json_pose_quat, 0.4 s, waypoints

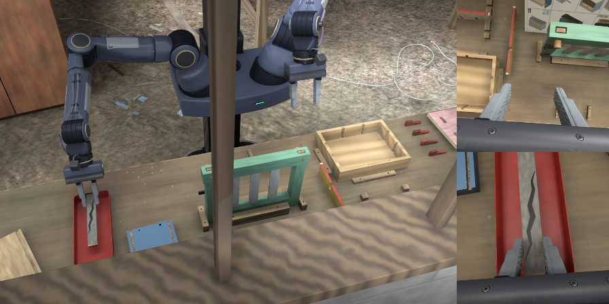R 462 -593 49, 51 -2 -86, -4 -100 0, 27. L 478 83 318, 35 -1 -94, -2 -100 0, 60. Base. Camera 1387 -418 1143, -67 20 -72, 27 96 1
{"right": {"position": [0.462, -0.593, 0.049], "rotation": [0.003, 0.964, -0.019, 0.264], "gripper": 0.027}, "left": {"position": [0.478, 0.083, 0.318], "rotation": [0.004, 0.984, -0.007, 0.176], "gripper": 0.060}, "base": [0.000, 0.000, 0.000]}

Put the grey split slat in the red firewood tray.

{"right": {"position": [0.459, -0.593, 0.021], "rotation": [0.004, 0.965, -0.019, 0.263], "gripper": 0.042}, "left": {"rotation": [0.004, 0.984, -0.007, 0.175]}}
